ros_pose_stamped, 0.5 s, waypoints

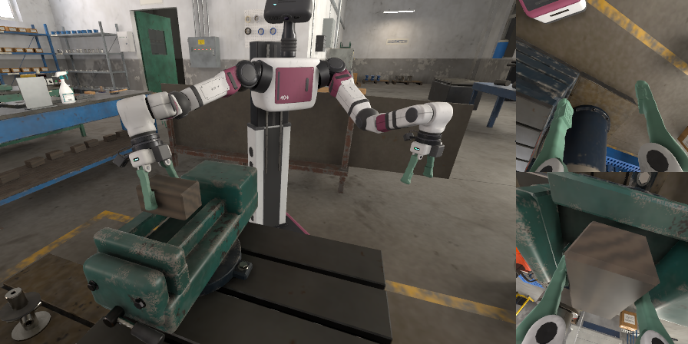R 445 -570 872, 35 15 -93, -66 74 -13, 85. L 562 211 817, 0 0 -100, 0 100 0, 100. Camera 1022 -595 1179, -82 39 -41, 43 90 0
right_pose: {position: {x: 0.4449, y: -0.5701, z: 0.8716}, orientation: {x: -0.363, y: 0.912, z: 0.006, w: 0.193}}
right_gripper: {position: 0.0849}
left_pose: {position: {x: 0.5618, y: 0.2115, z: 0.8173}, orientation: {x: 0.000, y: -1.000, z: 0.000, w: 0.000}}
left_gripper: {position: 0.1000}

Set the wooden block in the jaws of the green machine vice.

right_pose: {position: {x: 0.4390, y: -0.5768, z: 0.8597}, orientation: {x: -0.363, y: 0.913, z: 0.005, w: 0.187}}
right_gripper: {position: 0.0754}
left_pose: {position: {x: 0.5619, y: 0.2122, z: 0.8169}, orientation: {x: 0.000, y: -1.000, z: 0.000, w: 0.000}}
